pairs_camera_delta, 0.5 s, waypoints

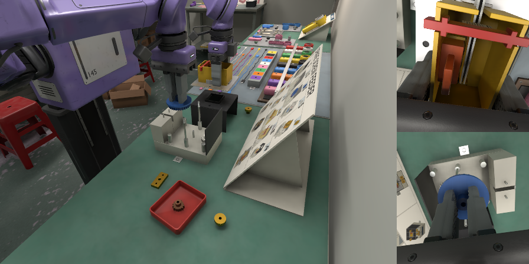R -53 -91 561, 4 80 59, -90 -23 37, 17. L 75 -181 733, 5 80 60, 43 -56 71, 64. Base. Camera 1244, -5 -80 -60

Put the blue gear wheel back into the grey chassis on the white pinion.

R: position x=+31 y=+32 z=+65 rotation rx=+0.2 ry=+0.3 rz=-0.3 grip=-16 | L: position x=+0 y=-1 z=-1 rotation rx=+0.0 ry=-0.1 rz=+0.1 grip=-10 | base forward=+0 left=+0 turn_left=+0.0
